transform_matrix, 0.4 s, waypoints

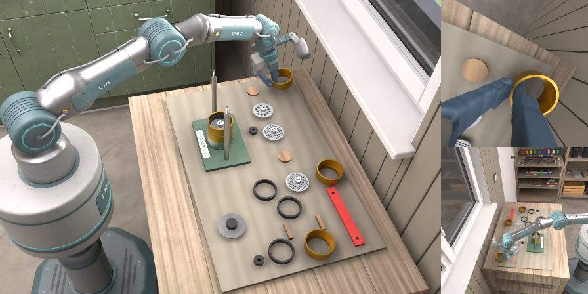R 738 416 48, 22 7 -97, 93 29 23, 6. Base. Camera 492 -837 1182, 3 64 -77, 100 -4 0
matrix: -0.302 0.929 0.216 0.738 0.953 0.294 0.066 0.416 -0.002 0.226 -0.974 0.048; gripper: 0.006
base: 0.000 0.000 0.000

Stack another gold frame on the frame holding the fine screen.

matrix: -0.347 0.922 0.174 0.670 0.938 0.342 0.057 0.307 -0.008 0.183 -0.983 0.141; gripper: 0.000
